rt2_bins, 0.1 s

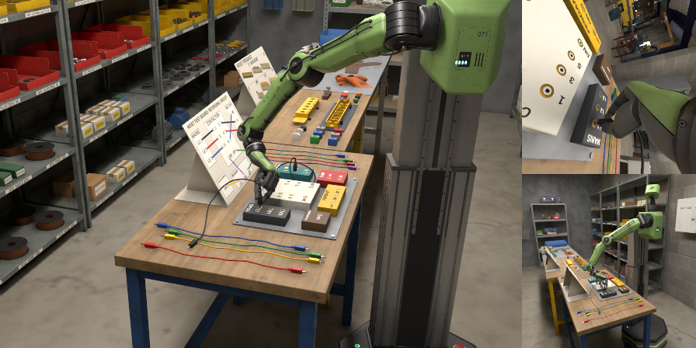R -10 -538 870, 56 -29 -78, 52 85 6, 0, tips 14 38 124, 17 59 126, 7 45 62, -10 43 56. Base. Camera 1681 -504 1676, -92 -2 -40, -3 100 1

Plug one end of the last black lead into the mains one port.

0 128 128 128 128 128 128 255 129 133 126 130 123 125 128 128 128 128 128 128 128 128 128
